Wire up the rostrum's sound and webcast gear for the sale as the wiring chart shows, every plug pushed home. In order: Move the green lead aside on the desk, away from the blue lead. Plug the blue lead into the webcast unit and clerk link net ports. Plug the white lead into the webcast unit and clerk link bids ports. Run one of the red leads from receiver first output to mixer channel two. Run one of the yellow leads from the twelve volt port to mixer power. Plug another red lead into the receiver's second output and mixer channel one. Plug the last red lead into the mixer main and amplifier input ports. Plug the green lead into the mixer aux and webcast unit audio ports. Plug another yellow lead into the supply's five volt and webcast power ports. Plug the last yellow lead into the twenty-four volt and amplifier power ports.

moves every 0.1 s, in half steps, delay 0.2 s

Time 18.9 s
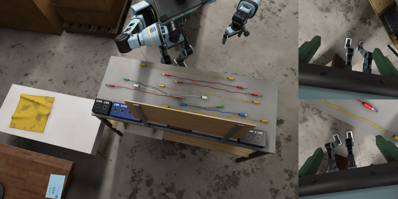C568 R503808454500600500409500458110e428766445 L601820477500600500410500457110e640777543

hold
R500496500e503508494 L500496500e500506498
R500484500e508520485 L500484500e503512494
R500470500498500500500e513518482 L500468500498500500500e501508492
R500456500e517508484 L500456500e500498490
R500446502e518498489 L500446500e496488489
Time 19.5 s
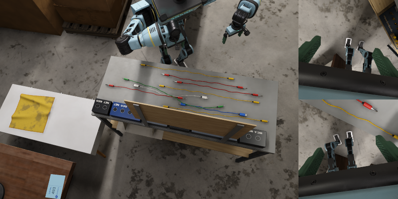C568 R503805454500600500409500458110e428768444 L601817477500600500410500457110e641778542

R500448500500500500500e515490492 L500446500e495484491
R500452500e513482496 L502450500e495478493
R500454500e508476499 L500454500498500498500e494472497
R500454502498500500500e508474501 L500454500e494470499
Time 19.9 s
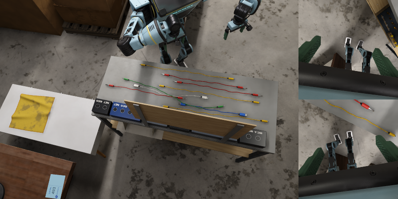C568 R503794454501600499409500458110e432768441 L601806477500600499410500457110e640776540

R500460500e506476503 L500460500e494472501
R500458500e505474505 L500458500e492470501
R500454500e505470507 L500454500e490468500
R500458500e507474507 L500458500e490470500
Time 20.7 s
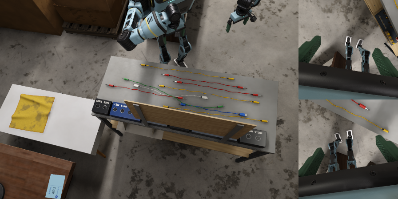C568 R503776454501600498409500458110e435757443 L601788478501600499410500457110e637764540

R500506498 L500508500502500502500e497514495
Le501512496
R500492500
L500494500
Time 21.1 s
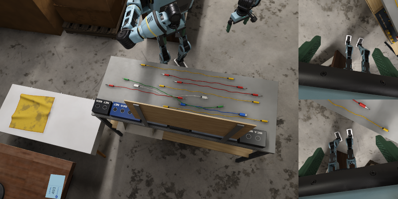C568 R503776454500600500409500458110e434755445 L601788477500600501410500457110e634764540

R500500502500500500460 L500498500500500498460
R507502505504502499460 L498502500504504499460
R515504510511506494460e498496502 L494506499508510499460e493490491
R527506520520512487460 L488516496512516498460e490482484
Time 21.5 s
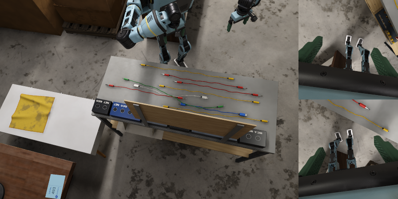C568 R503775454501600500409501458096e434755445 L601787477501600500410501457096e634764540

R540508530529518480469 L483522495515520496469e487480480
R551508534540526474500 L481530495517522496500e486482476
R560498533545534470500 L481528493516522498500e484480475
R561492527547538471500 L481530495516522498500e482482473
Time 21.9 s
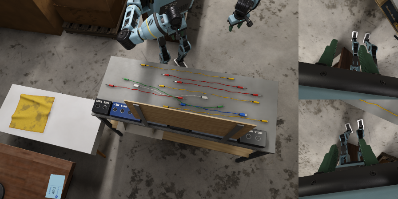C568 R509777458510599513407514467046e434757445 L598791477503600509406505467046e632761537

R560482519547538471500 L481528495517522496500e478482470
R557478509547542473500 L483530495517522496500e476484470
R555472498544544474500 L481528493517522496500e474482470
R553468486544544474500 L481530495516522498500e473482467
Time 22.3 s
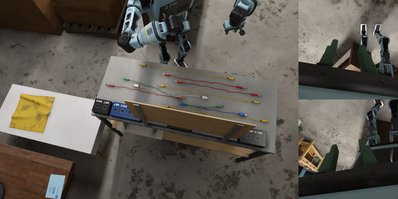C568 R522776463537585538408539501043e433765445 L595797476507598520402510484044e628758531

R548466475542544476500 L483530495516522498500e472486469
R544464464542546476500 L483528495517522496500e469486467
R539464455542548476500 L483528495517522496500e467486467
R533468444542548478500 L483532495517522496500e465490466
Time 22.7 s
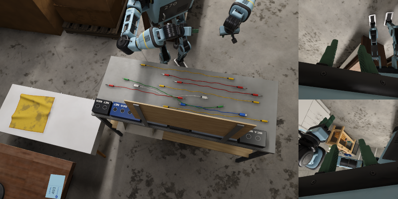C568 R533769461565561545424548544043e430772446 L591804474513594531401513502044e623754525

R526468435540548480500 L483530495516522498500e462490468
R519474426541548480500 L484532496516522498500e460492468
R512480419541550480500 L484534496517522496500e458494467
R503484411539552482500 L484532496517522496500e456496467
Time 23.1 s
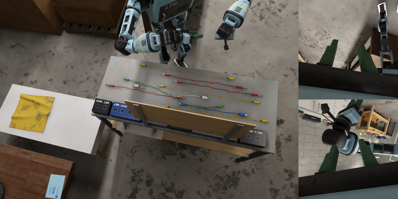C568 R541761447589534531458537583043e425777447 L587811473522589541403514522044e615752517

R494488408539552484500 L484530496517522496500e454498469
R486496405537550483500 L486530496517522496500e454500471
R478504404537550485500 L486532496516522498500e456510471
R473512411534546487500 L488530496514518498500
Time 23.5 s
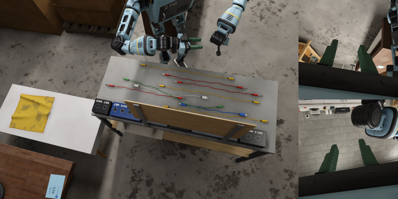C568 R541759428599516502496512599043e419778450 L583818472532582547409513539044e605751511

R469512424528542488500e468470509 L492524497512516498500
R468518432526538492500 L492526497512516498500
R462520431526538492500 L492524497510516498500
R453530426529542492500 L494528499512518498500
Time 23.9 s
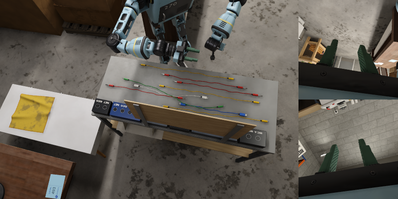C568 R534761410596509472529488595043e412775452 L581824472540576551415509552044e598754506

R443538423532546491500 L496528497514518498500
R431546421532552491500 L496526497515520496500
R419558421534556491500e495554519 L496522497515520496500
R408566427533558493500e491544519 L498516500512518498500
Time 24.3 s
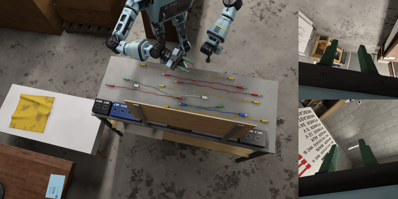C568 R524768394584512447554466577043e410781454 L580830471548570553423505563044e592760503

R404572439533558495500e489536519 L500508500510512500500
R400578452533558497500e489532519
R396576466531558499500e487524518
R394582478530556501500e485518518 L500500500500502500500
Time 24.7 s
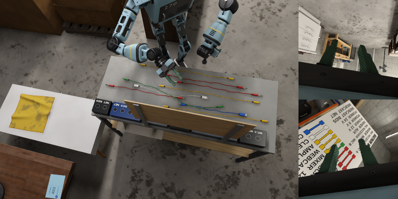C568 R504783380557525421576449539043e408791458 L580833471555564553430500572044e587764501

R392584490530554503500e483514516
R391584501530554505500e483512516
R392584516529554507500e483510516
R393578528527552510500
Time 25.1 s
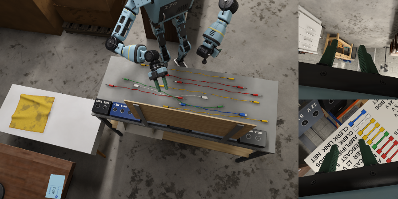C568 R481800377523543412583445495043e404795462 L580833471555564553431500572044e586764501

R393576538526550512500
R393574548528550514500
R398566559528550516500 L500500500
R400562572528548518500e479480507
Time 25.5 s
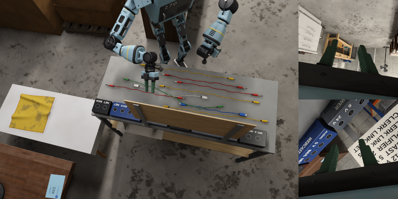C568 R458816384488559420577454455043e400796466 L580833471555564553431500572044e586764501

R402556582527546520500e472456500
R402544588527546524500e474448496
R411536592526544526500e483454495
R424524588524538526500e488462496
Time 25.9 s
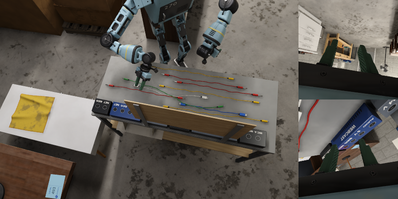C568 R440827397459567438563471427043e395792468 L580833471555564553431500572044e587764501

R440516578523530522500e490466497
R459510556518520517500e495464491
R476504535511512510500e502466488
R489500517505506505500e503478492
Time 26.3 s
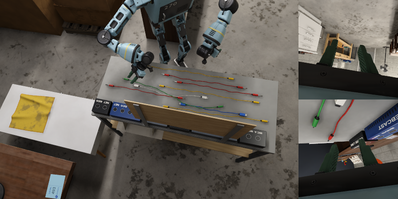C568 R423833416433565466542495409043e392784468 L580833471555564553431500572044e586764501

hold
R500500502502502500500
hold
R500500500
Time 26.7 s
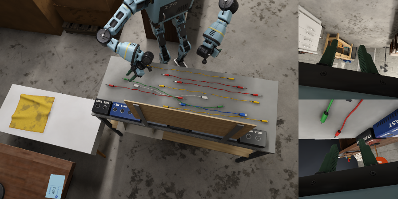C568 R421833419429564470539499408043e392779466 L580832471555564553431500572044e586764501

hold
R502502500502498500500
R504504499502498498500
R508506499505496495500
R510508498507494493500
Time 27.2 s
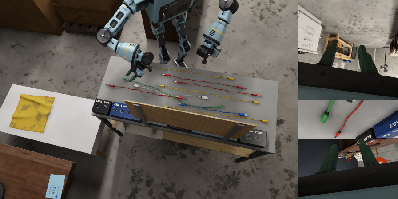C568 R421833419429564471539500408043e392779466 L580833471555564553431500572044e586764501

R514510498507490491500
R520514499510490489500
R524516500512488488500
R529518498513486484500
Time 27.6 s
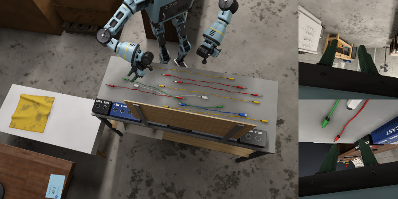C568 R424835418435570470544502410043e392779466 L580833471555564553431500572044e586764501

R533518499513482482500e498488500
R538518500515480480500e498488498
R542518500515480478500e498490500
R546520503516478476500e498494502
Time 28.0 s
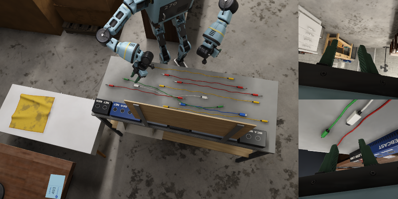C568 R430839418447580471554505416043e391778466 L580832471555564553431500572044e586764501

R552516504514476474500e498494502
R555518508516474472500e496492501
R559514509515472470500e493490503
R563510510513470468500e493492505
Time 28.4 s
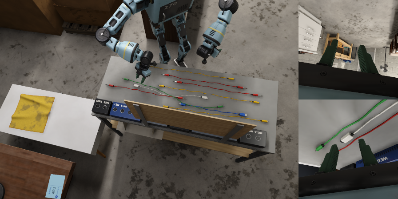C568 R441843419467591473568503427043e391777466 L580833471555564553431500572044e586764501

R565510512511468467500e493492505
R567506512509468465500e493492505
R565504514507468465500e491492507
R563500514505466464500e491490507
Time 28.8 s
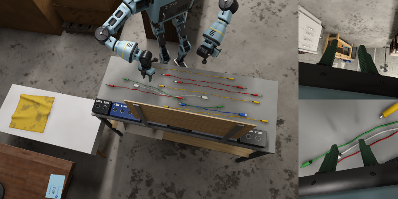C568 R453845420491597477581493442043e390775467 L580832471555564553431500572044e586764501

R561496511500466464500
R557494511496466463500
R553492510494468463500e486494512
R546488505487470464500e486490512
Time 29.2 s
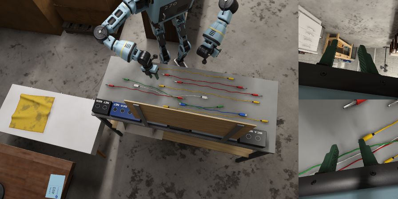C568 R468845423526595482589469466043e388773468 L580832471555564553431500572044e586764501

R540486502481472463500e485496516
R533484499477474464500e483496518
R524482491473478466500e483494518
R516480486468482469500e483496518
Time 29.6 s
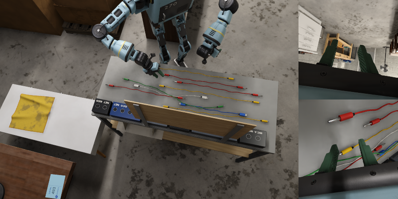C568 R477843424550584482584447487043e386772471 L580832471555564553431500572044e587764501

R509474481464488470500e483496520
R501472478460492472500e485496518
R492468472457498475500e485494518
R487464468455506477500e485498518
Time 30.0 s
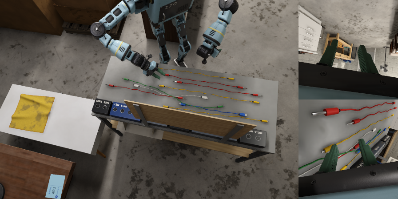C568 R481838421573562471568428515043e382771475 L580832471555564553431500572044e587764501

R479460462455512479500e487498516
R474456460456518481500e490498513
R467454452458526485500e493498509
R461452450460532486500
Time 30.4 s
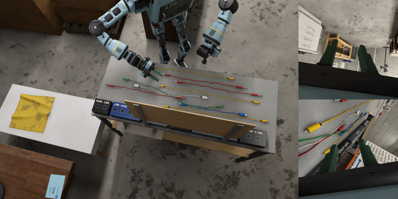C568 R477830414579537450558427537043e379771478 L580832471555564553431500572044e586764501

R455452449465540489500
R449460450475546490500
R447466451483550493500
R446480457490552497500
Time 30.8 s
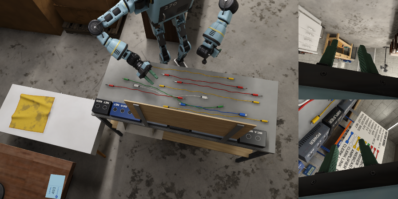C568 R468820403565513425561433541043e378770480 L580832471555564553431500572044e587764501

R445492465498552500500
R447504474506548503500e515498480
R448514482512546504500
R449520490515544506500
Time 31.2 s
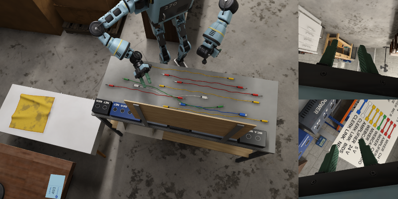C568 R458816396537507407571433523043e380771478 L580833471555564553431500572044e587764501

R450530498519542509500
R453532505523540512500
R454534511526538512500e519496479
R455534517526536512500e519494479
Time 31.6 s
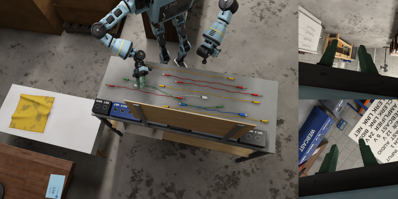C568 R445821393501521402577437488043e383771474 L580833471555564553431500572044e587764501

R459532520526534512500e517494480
R460532522529532510500e519496481
R464526525527530510500e517494482
R467524527527528510500e515494484
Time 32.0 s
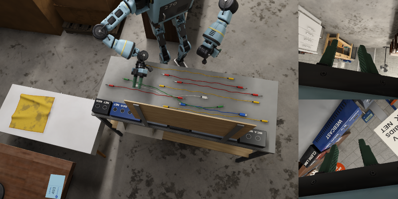C568 R436828397474538411574449456043e386771470 L580833471555564553431500572044e586764501

R471520528525526508500e517494484
R473516528523526508500e515490484
R475512529523524508500e514490486
R478508527523522508500e512488488
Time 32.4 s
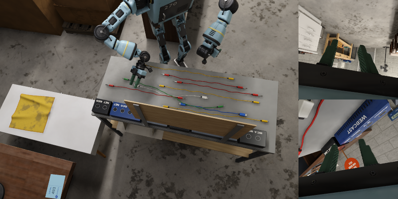C568 R429833403455552427566464434043e389769467 L580832471555564553431500572044e586764501

R482502526519520505500e514488488
R484504528519520505500e514490488
R486500526517518505500e514494490
R488498523516516504500e511492492
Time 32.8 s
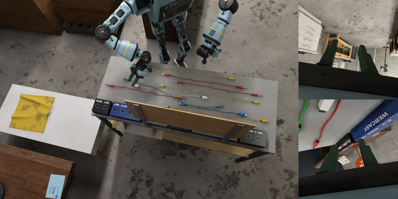C568 R425835409442560444555479420043e392767464 L580833471555564553431500572044e587764501

R491496521514514504500e511492492
R493496519514512504500e511494492
R493496519512512504500e509494493
R494496515510510503500e509492493
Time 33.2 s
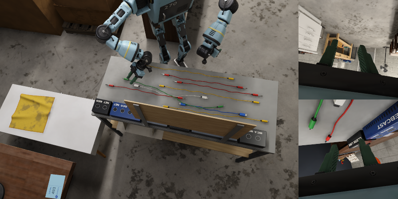C568 R423834414435563457547489413043e394765463 L580832471555564553431500572044e586764501

R496496514508508503500
R496496512508506503500
R497496510506506503500
R499498506504504501500
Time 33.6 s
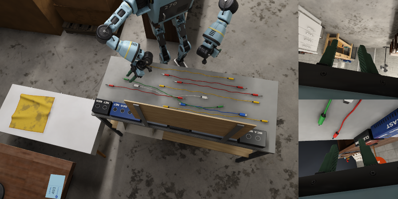C568 R421833418430564468540497408043e396763461 L580833471555564553431500572044e586764501

hold
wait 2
B501501499
B505504494
B511508487
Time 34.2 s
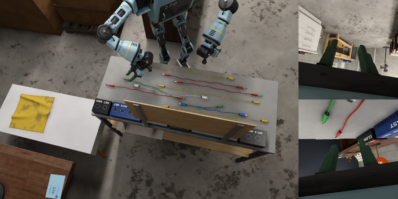C568 R421833419429564471538500408043e396763461 L580833471555564553431500572044e586764501

B517513479
B523518472
B529522465
R502498500 B535525459
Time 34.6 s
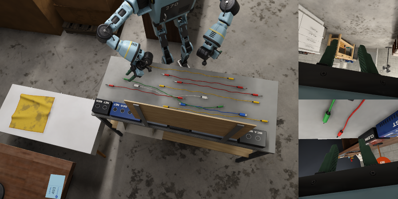C568 R420833419428564473535499406043e397763462 L581832466557564551434500575044e589764495

B539528455
B542531450
B545533446
R500500500 B547534443
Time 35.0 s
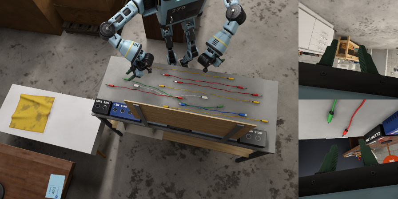C568 R420833421426564482524499403043e401763466 L585832448563564544443500582044e596764477

B549534443
B549535442
B549535442
B548534443
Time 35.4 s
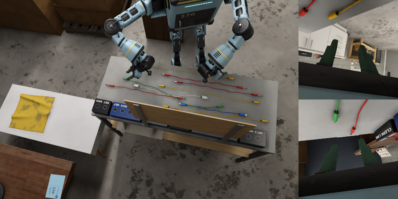C568 R419833423424564494507499400043e408763472 L586832423569564533457500590044e601764449

B547533445
B543531449
B539529453
B535526458
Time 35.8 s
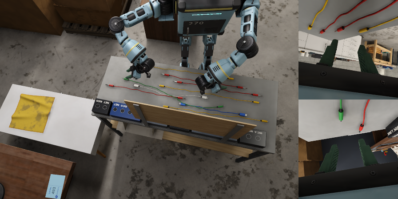C568 R418833426424564507490500401043e415763475 L583832397574564520473500596044e602764420

B531522463
B525518470
B519515477
B513510484
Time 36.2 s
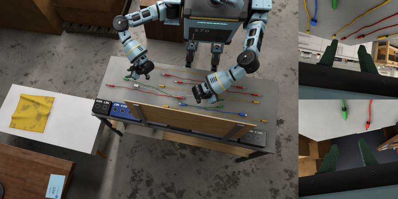C568 R418833428425564517477500403043e422763477 L577833378576564511486500599044e600764399

B507506491
hold
hold
hold
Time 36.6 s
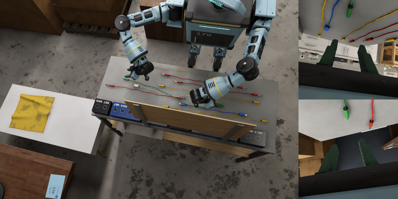C568 R418833429426564521472500404043e424763478 L574833370576564507491500600044e598764390

hold
hold
R496512499500502500478 L505512497500500500478
R490526498 L509526497
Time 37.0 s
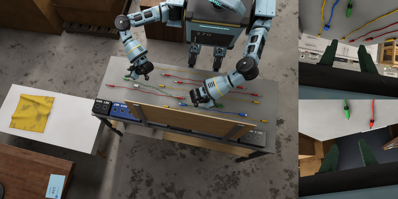C568 R418833429426564521472500404043e424763478 L574832371576564507491500600044e598764390

R480550497500504500500 L515552494500498500500
R475568494500504500500 L518570489
R479572495500504500500 L516574490500498500500
R484560496500504500500 L511562494500498500500
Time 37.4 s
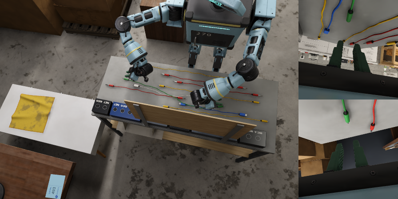C568 R415838429427564522470500404021e425765476 L576838370576564507491500600022e598768390

R492542499500504500500 L507542497500498500500
R498526500 L502526500
R500516500 L500516500
R500510500 L500512500
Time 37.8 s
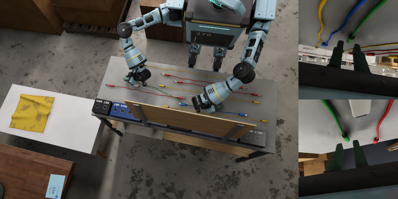C568 R412851428427564525467500406021e426771471 L579851368576564509489500599022e597777391

R500506500 Le496498501
hold
hold
hold
